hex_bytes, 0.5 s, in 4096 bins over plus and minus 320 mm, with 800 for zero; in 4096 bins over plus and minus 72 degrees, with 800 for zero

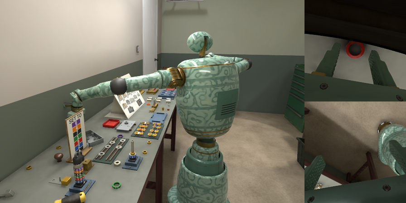R 498 360 1733, -1 100 0, 60 1 -80, 110. L -473 525 1114, -19 98 5, 26 0 97, 49. Base. Camera 558, 0 30 95, 100 0 0

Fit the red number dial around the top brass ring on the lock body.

8008008008008008000007F18028547FF80B7EC8D3800800800
